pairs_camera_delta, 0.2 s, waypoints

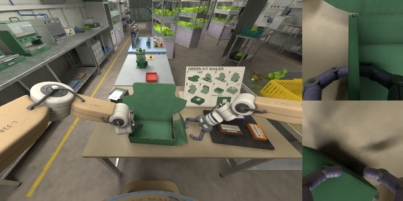R 217 187 599, -53 58 61, 39 81 -43, 34, tips 0 -25 129, 0 26 131. L -113 164 670, 1 21 98, 100 4 -2, 4, tips 0 13 130, 0 -7 131. Base. Head 0 44. Camera 595, 0 -72 -70

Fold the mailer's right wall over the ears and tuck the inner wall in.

R: position x=-17 y=-13 z=-6 rotation rx=+7.4 ry=-5.4 rz=-5.2 grip=+2 thumb thumb_x=+0 thumb_y=-1 thumb_z=+1 index index_x=+0 index_y=+0 index_z=+0 | L: position x=+1 y=+4 z=+5 rotation rx=+1.8 ry=-0.1 rz=-0.1 grip=-4 thumb thumb_x=+0 thumb_y=-11 thumb_z=-7 index index_x=+0 index_y=+20 index_z=-14 | base forward=+0 left=+0 turn_left=+0.0 | head pan=-0.2 tilt=-0.1
